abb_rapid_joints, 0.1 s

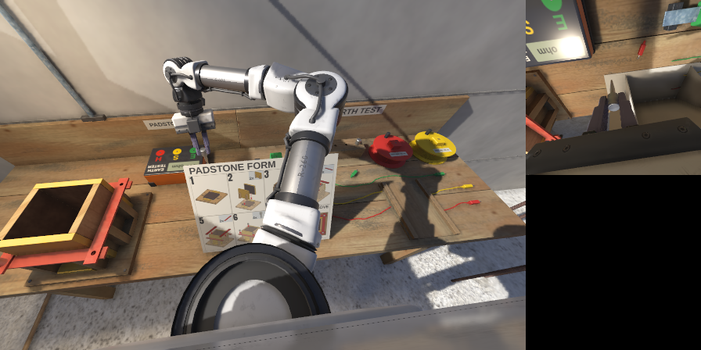R joints 32 106 -95 93 -60 96 54, 695 133 206, -31 -4 -95, 10 -99 1, 19. Torso joints 664. Base. Camera 244 -9 647, 60 -7 -80, -11 -99 0
MoveAbsJ [31.5,106.0,-94.6,92.5,-59.6,96.0,54.0], vmax, fine, tool0;
g_MoveTo 18.7;
Set_torso [663.7];
Set_base [0.0,0.0,0.0];

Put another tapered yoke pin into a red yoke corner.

MoveAbsJ [26.6,105.2,-93.2,92.3,-57.3,90.9,74.5], vmax, fine, tool0;
g_MoveTo 0.0;
Set_torso [664.6];
